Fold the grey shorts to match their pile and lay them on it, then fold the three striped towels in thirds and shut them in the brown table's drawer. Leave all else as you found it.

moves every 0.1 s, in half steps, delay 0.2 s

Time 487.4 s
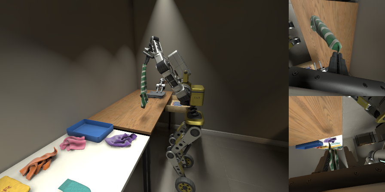C518 R542603605471550418594500467039e629576662 L502515539463588531430452552003e534518473

hold
hold
R490500486494500502494
R477502471487500504500
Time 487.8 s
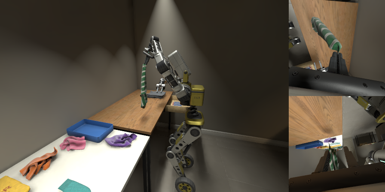C518 R542603605471550418594500467039e629576662 L502515539463588531430452552003e534518473

R462504454479500506500
R453502444474500509500
R452502439472500510500
R451502437472502510500
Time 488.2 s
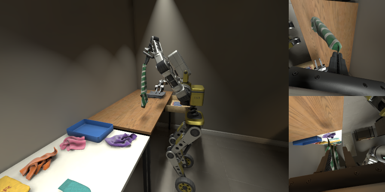C518 R536604598470539413594499467033e624576663 L502515539463588531430452552003e534518473

R450502439470502510500e431518498
R450502439470500510500
R450502439472500510500
R452500441472502510500
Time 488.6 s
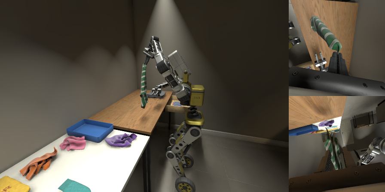C518 R525604584467516407594499467033e610580663 L502515539463588531430452552003e534518473

R452500441472502510500
R453502442472500510500
R461502455477500508500
R473500468483502507500
